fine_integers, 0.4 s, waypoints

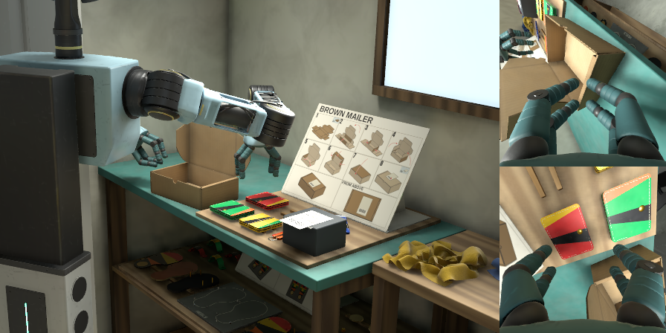R 523 -297 962, -1 3 -100, -65 76 3, 85, tips 19 -51 131, 19 51 131, -19 50 131, -19 -51 132. L 579 53 945, -1 -81 -58, 1 58 -81, 9, tips 19 13 131, 19 -13 131, -19 -13 131, -19 13 131. Base. Camera -1336 -968 1561, 90 34 -28, 35 -93 2
52262,-29670,96246,-10795,29425,542,8538,1881,-5089,13090,1857,5069,13137,-1857,5024,13123,-1857,-5059,13159,57889,5338,94498,-232,-27915,14304,910,1872,1266,13079,1857,-1265,13077,-1857,-1287,13100,-1857,1288,13088,0,0,0

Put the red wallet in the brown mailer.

52611,-32054,94989,-14405,27906,107,9901,1882,-5783,13093,1857,5772,13141,-1857,5822,13129,-1857,-5761,13163,57842,5426,94103,-175,-27931,14306,992,1871,1287,13086,1857,-1340,13087,-1857,-1272,13110,-1857,1325,13100,0,4,0
